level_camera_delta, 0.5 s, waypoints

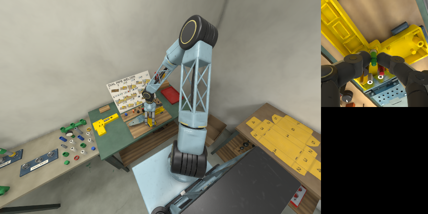R -87 824 583, -1 100 -3, -5 -3 -100, 7, tips 0 -18 175, 30 94 176, 0 13 178, -30 95 176. Base. Camera 875, 0 77 63, 100 0 0

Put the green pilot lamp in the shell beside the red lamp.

R500503500500500500497t500499500i500501500m500499500r500500500
